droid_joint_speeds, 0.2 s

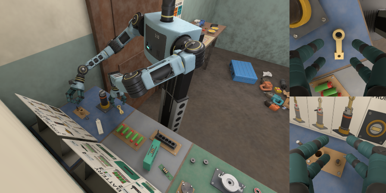R joints 30 37 -42 70 -92 35 -142, 609 -194 961, 55 56 -61, 71 -70 -1, 28, tips 19 -22 131, 19 22 131, -19 23 131, -19 -22 131. L joints 74 -1 -115 85 -106 65 -89, 341 -70 930, 0 0 -100, -100 6 0, 45, tips 18 31 131, 19 -30 131, -19 -31 131, -19 31 131. Torso joints 887. Base. Camera 537 637 1675, -36 -63 -69, -88 48 2

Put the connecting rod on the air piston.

[0.00, 0.00, 0.00, 0.00, 0.00, 0.00, 0.00, 0.76, 0.000, 0.000, 0.000, 0.000, 0.000, 0.000, 0.000, 0.000, 0.000, 0.000, 0.000, 0.000, -0.13, -0.02, -0.09, -0.14, -0.08, -0.10, 0.03, 0.64, 0.000, -0.013, -0.002, 0.000, 0.028, -0.005, 0.000, 0.021, -0.005, 0.000, -0.024, -0.005, 0.000, 0.000, 0.000, 0.00]
